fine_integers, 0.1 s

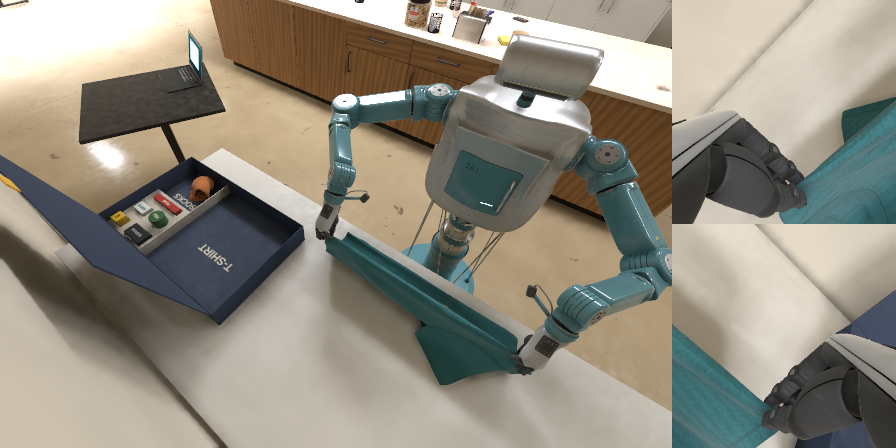R 540 -320 159, -13 0 -99, 99 -2 -13, 0, tips 16 39 125, 23 51 126, 4 51 126. L 557 302 159, -13 1 -99, -99 2 13, 0, tips 15 -36 126, 23 -51 126, 4 -51 126. Base. Camera 1019 53 980, -51 -37 -78, -60 80 1
54030,-31983,15890,-21759,-21276,1459,0,1585,3859,12545,2277,5091,12580,407,5109,12575,55666,30248,15915,21333,-21783,-1478,0,1523,-3614,12579,2264,-5057,12580,442,-5098,12568,0,0,0

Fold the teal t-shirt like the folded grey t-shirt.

53958,-32028,16023,-21745,-21265,1487,0,1829,6901,11193,1868,3222,11687,477,4160,12040,55558,30234,16105,21275,-21742,-1498,0,1867,-6857,11188,1839,-3079,11636,505,-4148,12072,0,-5,0
